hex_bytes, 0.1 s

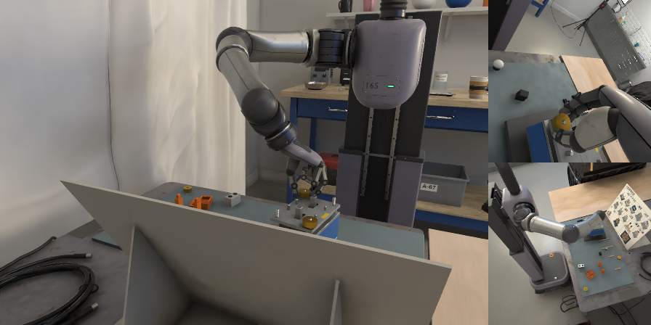R 124 278 670, -1 100 0, 100 1 -4, 17, tips 11 24 104, 20 54 105, 5 54 105, -8 36 47. Base. Camera 1146, 0 31 95, 100 0 0

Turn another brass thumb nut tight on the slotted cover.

7FF8067FE7F18068A6F8A7EE7B081E80682E80D80182580E800800800800800800
